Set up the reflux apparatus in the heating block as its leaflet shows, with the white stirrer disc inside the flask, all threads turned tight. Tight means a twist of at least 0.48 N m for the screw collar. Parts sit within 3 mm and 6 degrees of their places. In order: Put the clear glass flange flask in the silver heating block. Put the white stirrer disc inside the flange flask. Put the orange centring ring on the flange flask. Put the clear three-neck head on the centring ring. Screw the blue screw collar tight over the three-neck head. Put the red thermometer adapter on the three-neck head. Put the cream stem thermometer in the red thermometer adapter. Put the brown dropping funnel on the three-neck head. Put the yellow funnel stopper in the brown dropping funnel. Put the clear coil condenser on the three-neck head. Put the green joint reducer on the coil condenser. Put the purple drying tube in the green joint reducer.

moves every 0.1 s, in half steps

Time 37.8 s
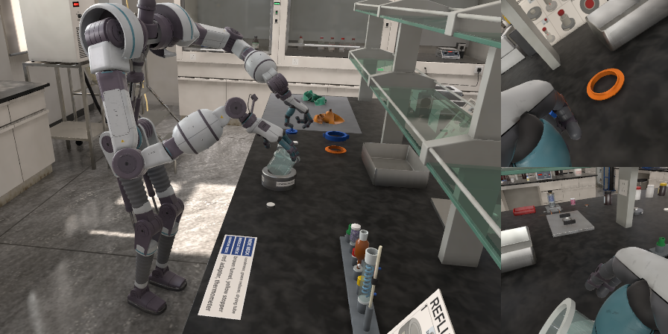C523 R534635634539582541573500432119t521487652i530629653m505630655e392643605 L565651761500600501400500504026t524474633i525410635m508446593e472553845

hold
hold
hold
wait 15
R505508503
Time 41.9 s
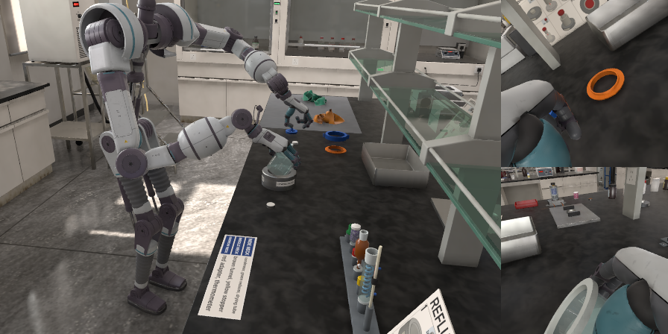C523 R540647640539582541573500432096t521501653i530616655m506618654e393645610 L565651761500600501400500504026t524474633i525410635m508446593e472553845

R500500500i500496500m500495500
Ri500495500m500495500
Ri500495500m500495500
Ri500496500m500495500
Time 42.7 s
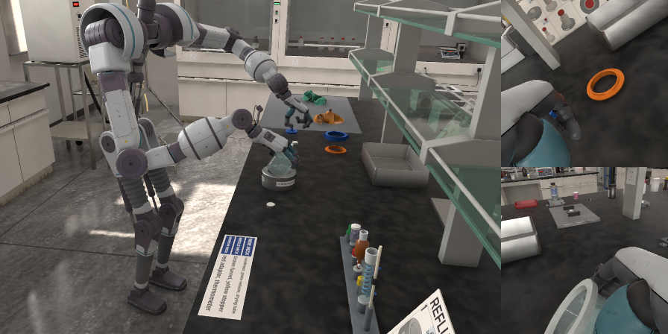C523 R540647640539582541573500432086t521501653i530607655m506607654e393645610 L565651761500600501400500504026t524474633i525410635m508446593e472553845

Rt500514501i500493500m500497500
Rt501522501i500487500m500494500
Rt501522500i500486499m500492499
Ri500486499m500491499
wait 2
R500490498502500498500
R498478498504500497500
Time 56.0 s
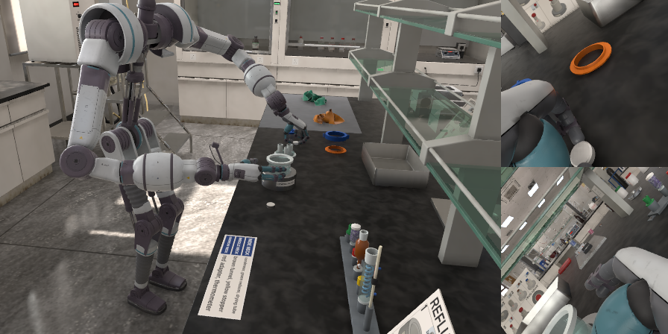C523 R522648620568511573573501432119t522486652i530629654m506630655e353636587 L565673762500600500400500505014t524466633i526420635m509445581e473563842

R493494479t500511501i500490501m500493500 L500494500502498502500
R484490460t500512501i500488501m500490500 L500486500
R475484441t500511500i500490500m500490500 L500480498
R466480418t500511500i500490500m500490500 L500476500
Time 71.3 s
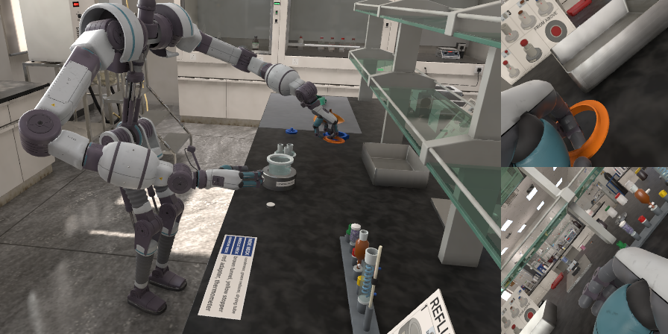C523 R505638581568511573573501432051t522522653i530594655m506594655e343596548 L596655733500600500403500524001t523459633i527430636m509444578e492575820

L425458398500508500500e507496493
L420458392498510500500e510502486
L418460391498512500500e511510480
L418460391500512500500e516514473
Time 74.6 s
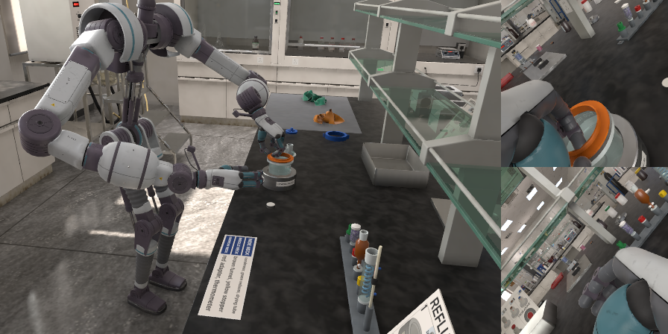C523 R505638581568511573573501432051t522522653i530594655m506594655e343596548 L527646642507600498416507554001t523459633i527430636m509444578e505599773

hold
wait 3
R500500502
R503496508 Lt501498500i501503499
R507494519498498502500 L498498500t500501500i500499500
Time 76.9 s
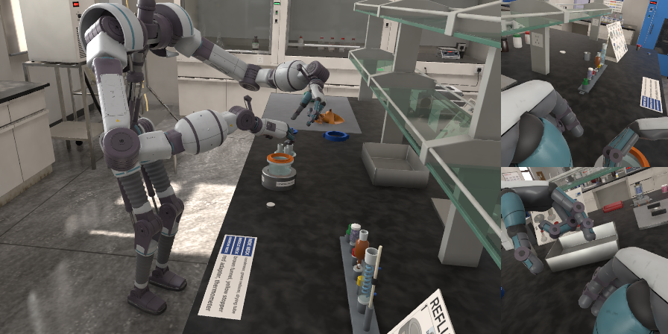C523 R534630658519562576597500476051t522522653i530594655m506594655e401614566 L558611661447579467449501586054t523494653i521393654m509446593e505593786

R542536611474478504500e607502557 L557456534488522530500
R542540609476480501500e600502564 L538468523495514519500t498502500
R540542607480482501500e593502570 L520480511497508508500t499500500
R539544602482484501500 L507490505t499499500
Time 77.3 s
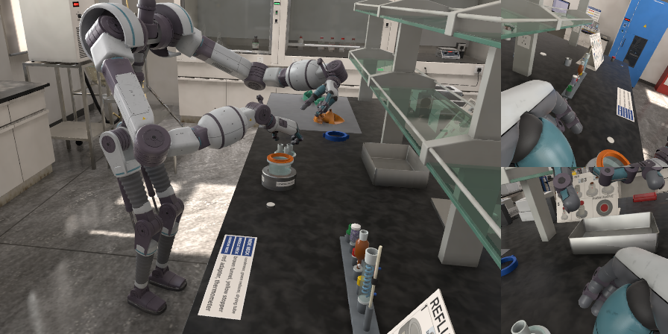C523 R543639682505575566600500492051t522522653i530594655m506594655e422614578 L567602668430564470461501592062t522499653i522387654m509446593e510589776

R536544594484486500500
R530540581486488500500
R523528561490492499500
R514518540494496499500
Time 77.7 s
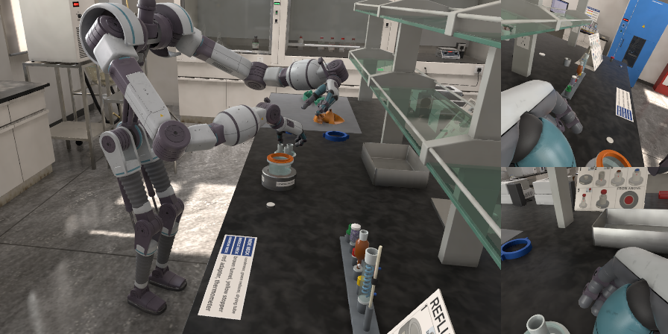C523 R549647697499581559600500501051t522522653i530594655m506594655e435615591 L568601668430564470462501592061t522498653i522387654m509446593e510589776

R507510521
R503504508498500498500
L500500500
hold
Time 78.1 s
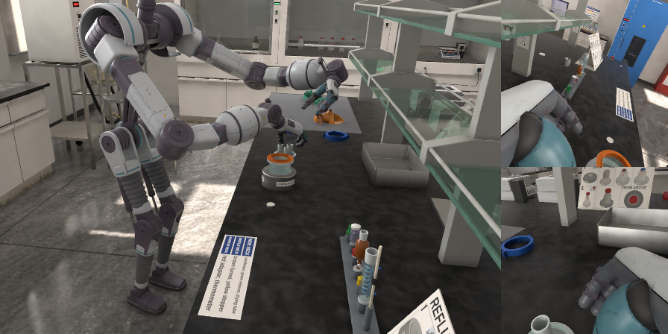C523 R550649701499582557600500502051t522522653i530594655m506594655e437615594 L567601668430565470462501592061t522498653i522387654m509446593e510589776

hold
hold
R499506506t500501500i500499500m500498500
R496516515500498500500t500505500i500495500m500495500
R492532527502496500500m500495500
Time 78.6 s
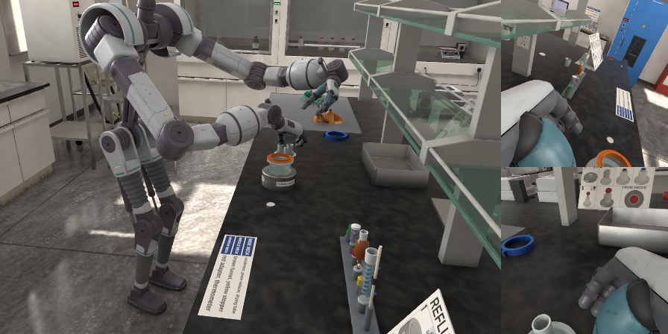C523 R550650703499582557600500503048t522523653i530592655m506592655e437616595 L568602668430565470462501592061t522498653i522387654m509446593e510589776

R491544538502494500500t500504500i500495500m500495500e503512522
R492550542t499504500i500495500m500495500
R495548537i500495500m500495500
R496538529t500504500i500495500m500495500
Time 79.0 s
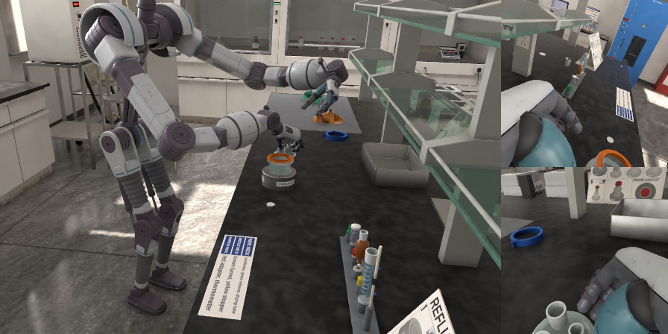C523 R548659710497582558600500505036t521529653i530586655m506585655e437619600 L568602668430565470462501592061t522498653i522387654m509446593e510589776

R499526518t500504500i500495500m500495500
R499512508t500504500i500495500m500495500
R498508502t500505500i500495500m499495500
Rt500505500i500495500m499495500
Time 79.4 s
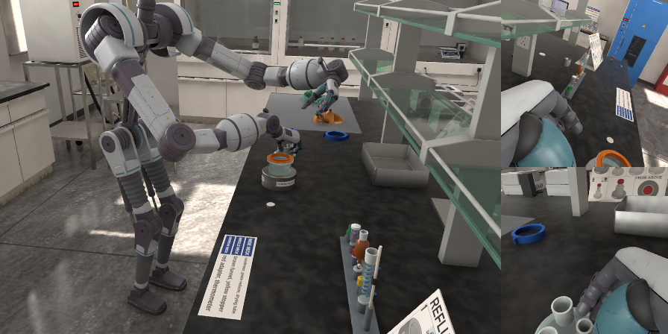C523 R548662713498582558600499505026t521533653i530579655m506580654e436620603 L568601668430565470462501592061t522498653i522387654m509446593e510589776

Rt500500499i500495500m500495500
Rt500499500i500495500m500494500
Ri500495500
Rt500501500i500494500m500494500
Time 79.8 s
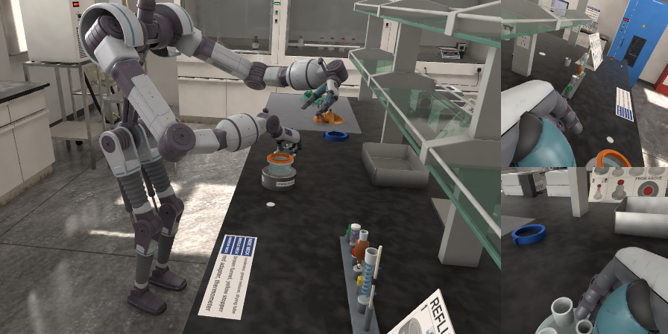C523 R548662713498582558600499505022t521532654i530573655m506576655e436620603 L568602668430564470462501592061t522498653i522387654m509446593e510589776

Ri500494500m500494500
Ri500494500m500494500
Ri500495499m500493499
Ri500496500m500493499
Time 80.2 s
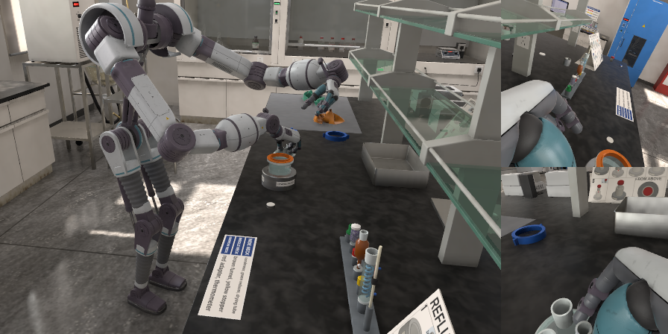C523 R548662713498582558600499505019t521531654i530567655m506573656e436620603 L567602668430565470462501592061t522498653i522387654m509446593e510589776

Ri500498500m500493499
Rm499493499
Rt501509498i500497498m500497498
Rt501516497i500493497m500496497
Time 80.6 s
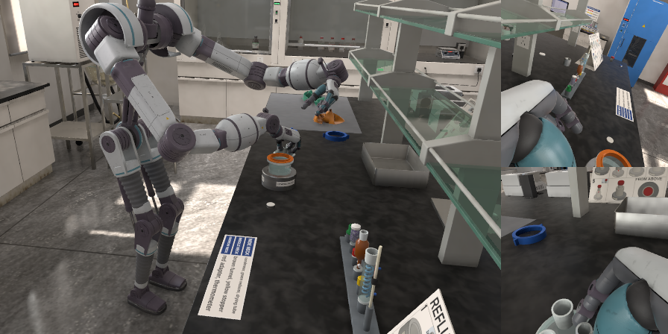C523 R548662713498582558600499505016t521530654i530563654m506570656e436620603 L567602668430565470462501592061t522498653i522387654m509446593e510589776

Rt502523494i499489495m500494496
Rt502523495m500493497
Ri499490496
Rt502518495i500489496m500494498
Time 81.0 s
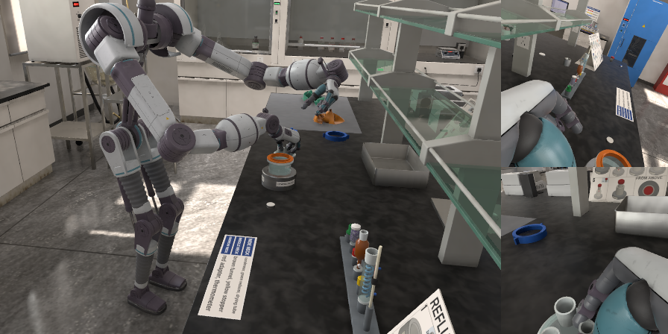C523 R548662713498582558600499505009t521536653i529562654m506568654e436621603 L567601668430565470462501592061t522498653i522387654m509446593e510589776

hold
hold
Lt500502500i500497500m500500501
Rm501495499 Lt500513499i501484496m499495514
Lt499528493i504469487m497466540
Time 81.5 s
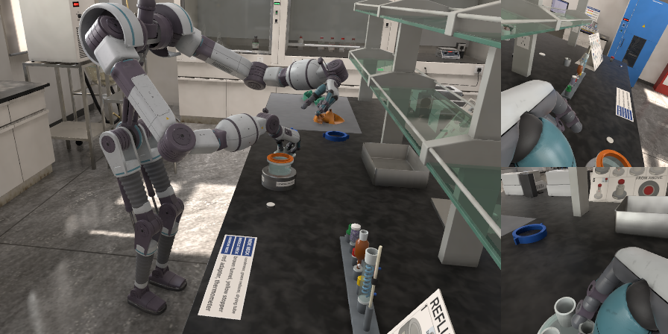C523 R548662713498582558600499505009t521535653i531561654m506568654e436620603 L567601668430565470462501592068t522502653i522381654m508445597e510589776

Lt500537484i507462480m497428542
Lt501531482i507474484m498407522
Lt500519484i504484488m500429499
Li502493494
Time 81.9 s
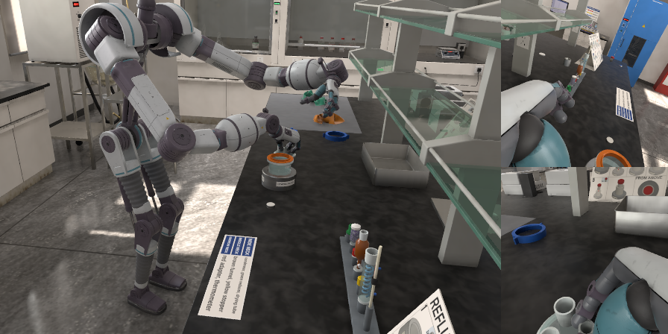C523 R548662713498582558600499505009t521535653i531561654m506568654e436620603 L567601668430565470462501592119t522541635i529344634m505352637e510589776

R500506498500500502500 Lm501488494
Lt500501498
Lm500498499
hold
R500502498 Lt500496502i500504503m500503503
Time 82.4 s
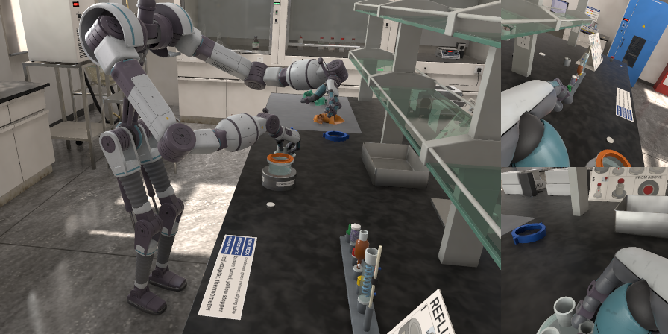C523 R548662713498582557600499505009t521535653i531561654m506568654e436620603 L567602668430565470462501592119t521544630i530340630m506340632e510589776

R500492498 Lt500493507i500507507m500507507
R502472498 Lt500490509i500510509m500510509
R502448500 Lt500489509i500511509m500511509
R499432494e514478482 Lt500489508i500511509m500511509
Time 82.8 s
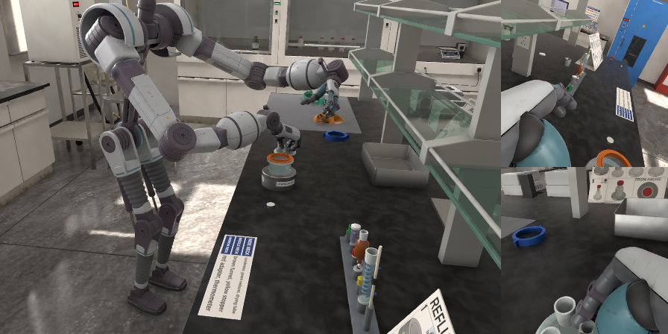C523 R548657713497582557600500505009t521536653i531561654m506568655e437619602 L568602668430565470462501592119t521534639i530351640m506350641e510589776

R493430481500502500500e506476473 Lt500491506i500511509m500511509
R489436453500508500500e490482457 Li500511508m500511508
R483446422500516500500e468492444 Lt500497502i500511507m500511507
R477456396502522502500e448500433 Lt500498501i500507503m500506503
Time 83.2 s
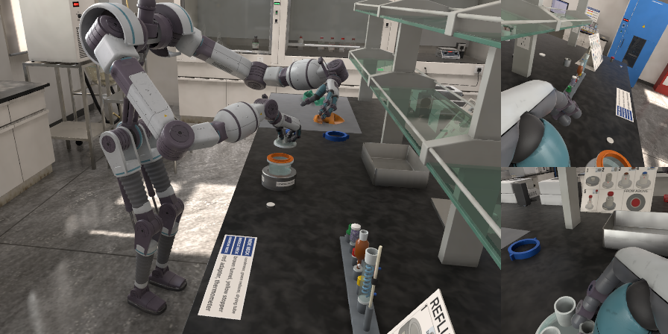C523 R547645707500582557600499501009t521536653i531561654m506569655e435616594 L568601668430565470462501592119t521525645i530362649m506362651e510589776

R473454383502526500500e437502430 Lt500496502i500506503m500506503
R472450379502530500500e434498433 Lt500494504
R471452379500530500500e434494435 Lt500491505
R472454379500528500500e436490436 Lt500497500i500503501m500502500
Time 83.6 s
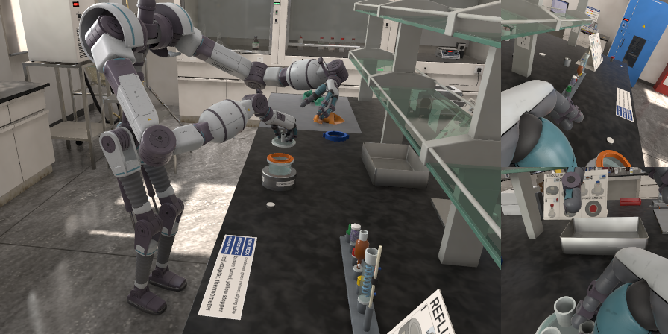C523 R541635680513581557598499480009t521536653i531561654m506569655e422616580 L568601668430565470461501592119t521519650i530369653m506370655e510589776

R474454378500528500500e439484438 Lt500494501i500505502m500502500
R474458376500528500500e437484440 Lt500498501i501500500m500499500
R472458377500530500500e435482445 Li500498500m500499500
R472468377500534500500e435488453
